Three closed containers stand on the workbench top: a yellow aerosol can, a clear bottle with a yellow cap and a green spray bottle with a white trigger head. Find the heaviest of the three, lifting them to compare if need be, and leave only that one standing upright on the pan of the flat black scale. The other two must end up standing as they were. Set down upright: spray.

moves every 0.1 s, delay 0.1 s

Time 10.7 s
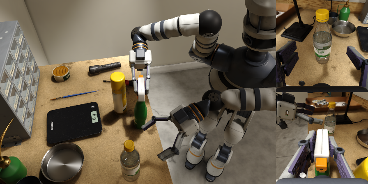C548 R504650389503533406400500497024e562606422 L513660339418541460457500590104e626625355

hold
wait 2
R501495500
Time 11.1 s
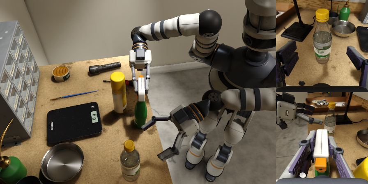C548 R504650389503533406400500497024e562606422 L513660339418541460457500590104e626625355

R501490500
R500485500
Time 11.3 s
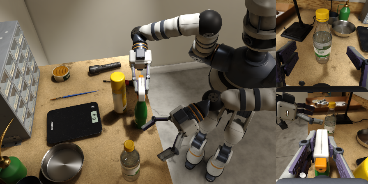C548 R504649389503533406400500497024e563606423 L513660339418541460457500590104e626625355

R500485500
R500489500 L500500500
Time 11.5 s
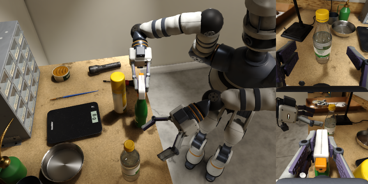C548 R504646389503533406400500497024e564605424 L513660339418541460457500590104e626625355

hold
hold
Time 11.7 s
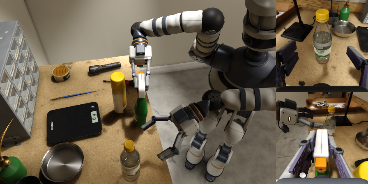C548 R504645389503533406400500497024e564605424 L513660339418541460457500590104e626625355

R500499501499500500500
hold
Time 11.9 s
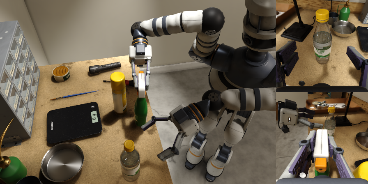C548 R504645389503533406400500497024e564605424 L513660339418541460457500590104e626625355

hold
hold
R494492495500501500500
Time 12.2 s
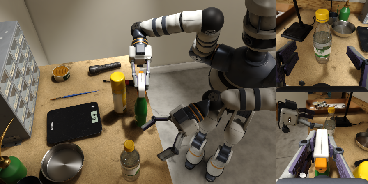C548 R504645389503533406400500497024e564604424 L513660339418541460457500590104e626625355

R487485489500502500500e498503496
R478477482499504500500
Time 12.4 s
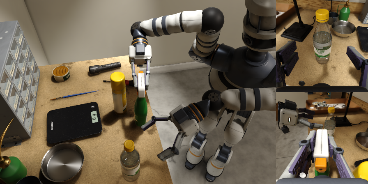C548 R504644388503533406400500497024e564605424 L513660339418541460457500590104e626625355

R470473479499506501500
R461471480499507501500
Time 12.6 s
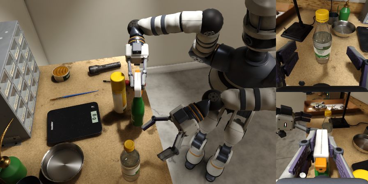C548 R498638383500533406400501500024e562606423 L513660339418541460457500590104e626625355

R455473484499508501500
R448480491498508501500
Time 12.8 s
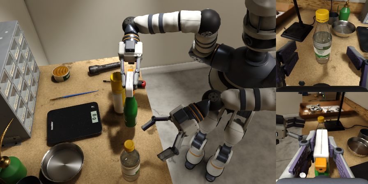C548 R490633379496534406400500504024e557606424 L513660339418541460457500590104e626625355

R444490499498508500500e461512506
R442499506498508500500
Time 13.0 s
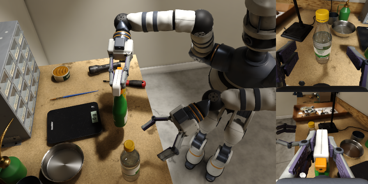C548 R482630378493534406400500508024e553607425 L513660339418541460457500590104e626625355

R442505510499507501500
R444510512499506501500
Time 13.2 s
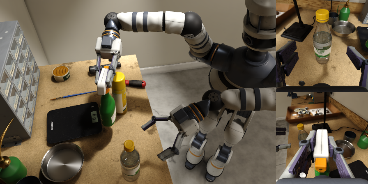C548 R471629378489533406401501512024e544610427 L513659339418541460457500590104e626625355

R446513512499506500500
R450514512499506500500e460528516
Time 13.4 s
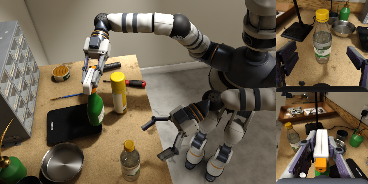C548 R457632381485533407401500516024e531617432 L513660339418541460457500590104e626625355

R455514511499505500500
R462515510499504500500
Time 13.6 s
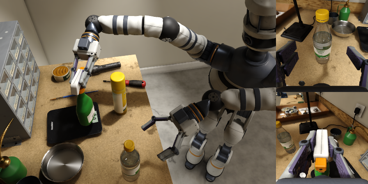C548 R447635383482533408402500519024e523623436 L513660339418541460457500590104e626625355

R469515509499504501500
R477516507499503501500
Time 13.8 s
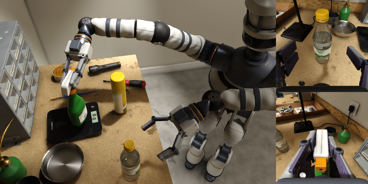C548 R440638385480533408402500522024e517629439 L513660339418541460457500590104e626625355

R485516504499502500500
R492515502
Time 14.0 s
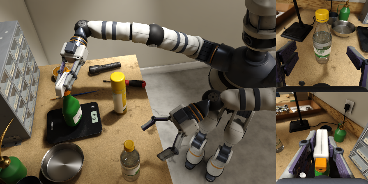C548 R436641386478533408403499523024e516631440 L512660339418541460457500590104e626625355

R497511502
R500505501
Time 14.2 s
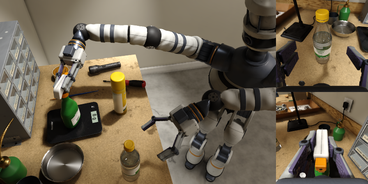C548 R434645386478532408403500524024e514633441 L512660339418541460457500590104e626625355

hold
hold
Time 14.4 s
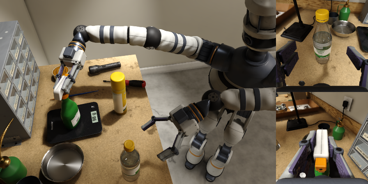C548 R434646386477532408403500524024e514633441 L513660339418541460457500590104e626625355

hold
R500501500500500500540
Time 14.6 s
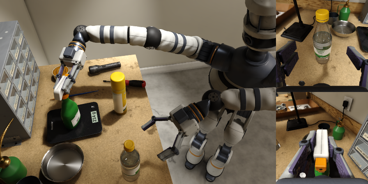C548 R434646386477532408403500524024e514633441 L513660339418541460457500590104e626625355

R500501500500500500540
R500501500500500500540
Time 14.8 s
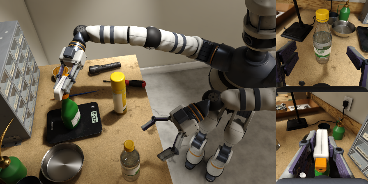C548 R434646386477532408403500524024e514633441 L513660339418541460457500590104e626625355

R500501500500500500540
R500501500500500500540
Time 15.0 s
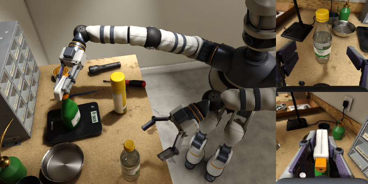C548 R434646386477532408403500524024e514633441 L513660339418541460457500590104e626625355

R500499500500500500535
hold
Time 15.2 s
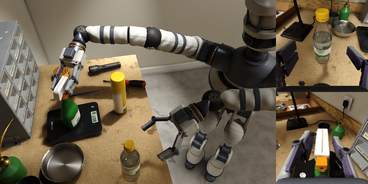C548 R434646386477532408403500524064e514633441 L513660339418541460457500590104e626625355

hold
hold
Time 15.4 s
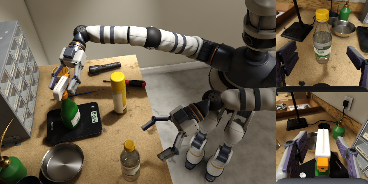C548 R434646386477533408403500524064e514633441 L513660339418541460457500590104e626625355

hold
hold
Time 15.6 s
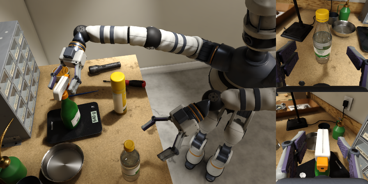C548 R434646386477533408403500524070e514633441 L513660339418541460457500590104e626625355

hold
R501499504
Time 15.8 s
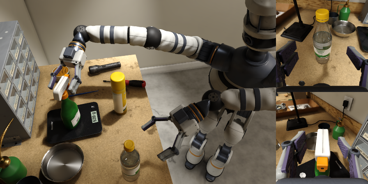C548 R434646386477533408403500524070e514633441 L513660339418541460457500590104e626625355

R502496511
R505491520
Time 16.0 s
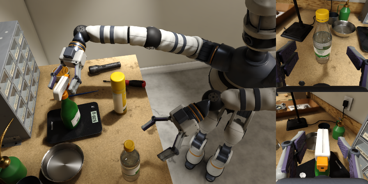C548 R434646387477533408403500524070e515632441 L513660339418541460457500590104e626625355

R508487529
R510482535e508483509
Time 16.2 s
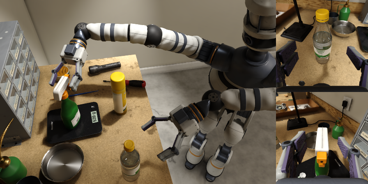C548 R435644392477532408403500524070e516629443 L513660339418541460457500590104e626625355

R511477539
R510475539
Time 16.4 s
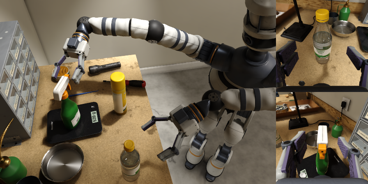C548 R437640399477532408403500524070e518625445 L513660339418541461457500590104e626625355

R508473537
R507477532
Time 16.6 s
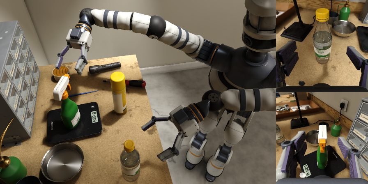C548 R439634407477532408403500524070e519622449 L513660339418541460457500590104e626625355

R505482525
R503488515
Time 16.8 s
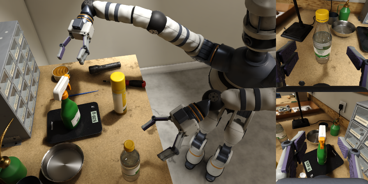C548 R441630413477532408403500524070e519621453 L513660339418541461457500590104e626625355

R501494507
hold
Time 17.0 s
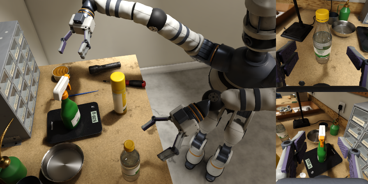C548 R441628416477533408403500524070e519620454 L513660339418541461457500590104e626625355

hold
hold
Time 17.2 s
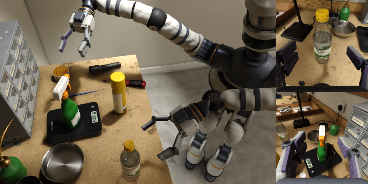C548 R441628416477533408403500524070e519620455 L513660339418541460457500590104e626625355

hold
hold
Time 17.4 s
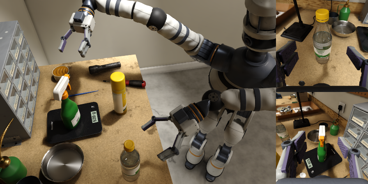C548 R441628416477532408403500524070e519620455 L513660339418541460457500590104e626625355

hold
hold
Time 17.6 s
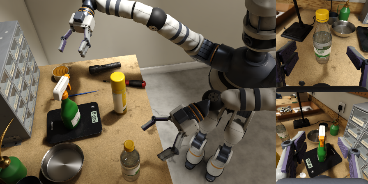C548 R441628416477532408403500524070e519620455 L513660339418541460457500590104e626625355

hold
hold
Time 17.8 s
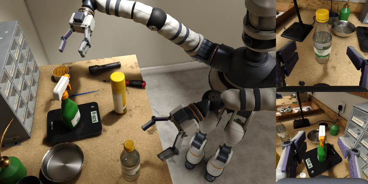C548 R441628416477532408403500524070e519620455 L513660339418541460457500590104e626625355

done
